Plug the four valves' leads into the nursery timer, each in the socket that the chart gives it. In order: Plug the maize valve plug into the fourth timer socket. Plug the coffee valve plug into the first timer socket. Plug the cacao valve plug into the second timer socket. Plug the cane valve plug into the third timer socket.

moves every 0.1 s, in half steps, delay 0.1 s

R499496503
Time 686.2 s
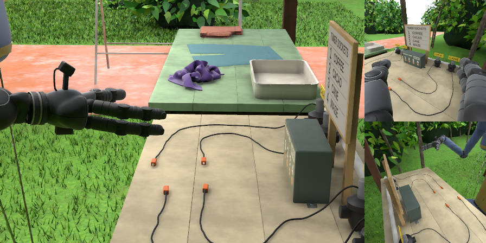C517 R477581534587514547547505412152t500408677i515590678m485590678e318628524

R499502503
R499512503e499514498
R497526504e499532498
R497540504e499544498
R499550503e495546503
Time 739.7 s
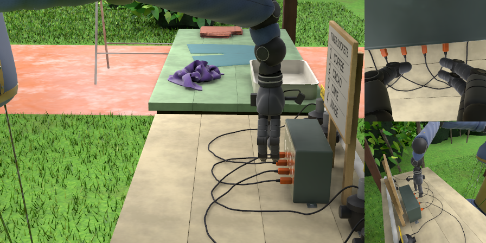C517 R553633619509600502480504402062t500456671i515541672m485541671e465513546

R432444504507500462500t500498501
R430446505508500460500t500500499
R427448507508500460500t500501499e453478407
R429450508507500462500t500501500e457480423
R436456507506500469500t500499501e465484442
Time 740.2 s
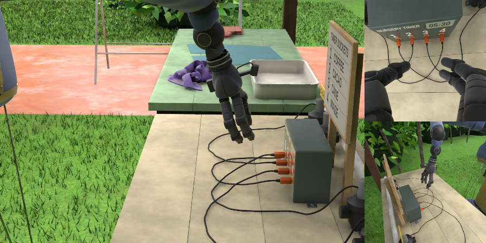C517 R536618620544590507484516403066t500456671i515544674m485544673e453504521

R449464507505500479500
R468472503502500490500
R481484503
R492494502500498500500
hold
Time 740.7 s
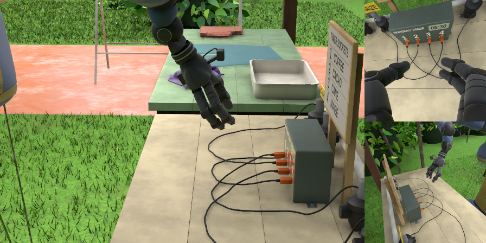C517 R527610621555583510486521403067t500455672i515544674m485544673e449501515

R498498501500500500500
hold
hold
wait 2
R500498504
hold
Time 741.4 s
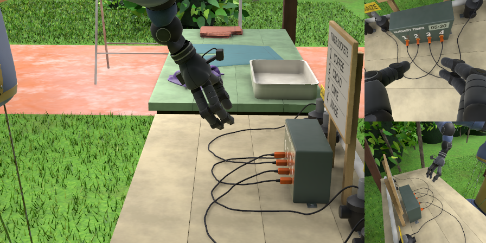C517 R527610621555583510486521403067t500454672i515544674m485544673e449501515

hold
hold
hold
hold
hold
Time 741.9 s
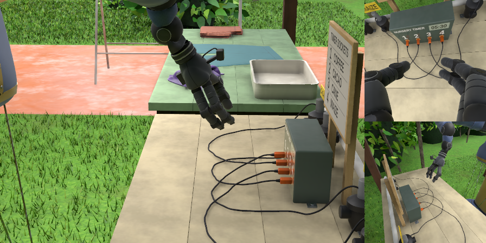C517 R527610621555583510486521403067t500454672i515544674m485544673e449501515

hold
hold
hold
hold
hold
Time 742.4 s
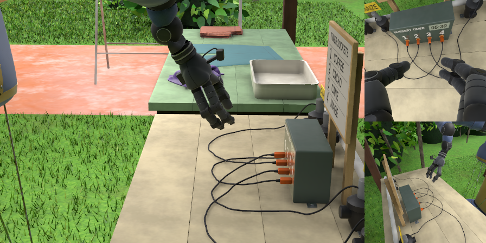C517 R527610621555583510486521403067t500454672i515544674m485544673e449501515

done
